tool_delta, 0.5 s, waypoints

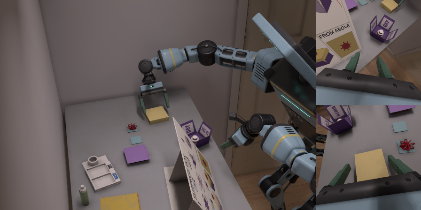R -41 1140 1587, 22 76 -61, -94 1 -33, 110. L 249 1062 1231, -50 77 40, 62 -1 79, 50. Base. Camera 1993, -2 58 82, 100 3 0

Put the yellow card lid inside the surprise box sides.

R479501528499500500500 L500500500
